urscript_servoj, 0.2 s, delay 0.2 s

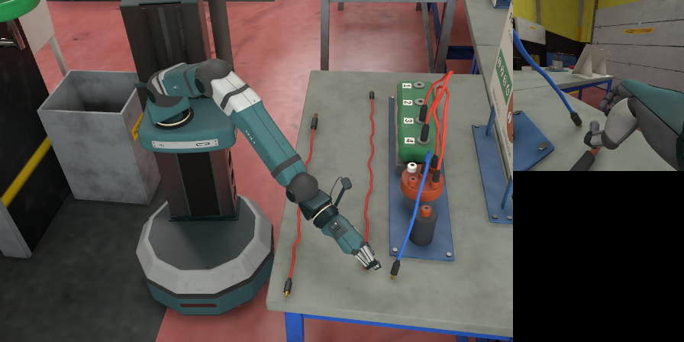R joints -42 54 69 -11 39, 651 574 53, 16 65 -74, 93 16 34, 17, tips 17 24 106, 17 69 107, 6 43 74. Torso joints 472. Base. Camera 1417 420 1029, -74 -9 -67, -5 100 -8
servoj([-0.7313, 0.9472, 1.2046, -0.1846, 0.6754])
rq_move(210)
set_thumb([0.017, 0.024, 0.106])
set_index([0.017, 0.069, 0.107])
set_middle([0.006, 0.043, 0.074])
set_torso([0.472])
set_base([0.000, 0.000, 0.0000])

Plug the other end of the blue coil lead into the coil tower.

servoj([-0.7495, 1.0029, 1.1242, -0.1603, 0.6806])
rq_move(209)
set_index([0.017, 0.068, 0.107])
